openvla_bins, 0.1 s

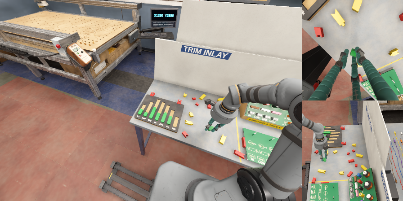R 350 164 673, 1 64 77, 23 -75 62, 27. Base. Camera 679, 0 -64 -77

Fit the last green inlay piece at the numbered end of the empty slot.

110 126 130 127 115 112 48 128 128 128
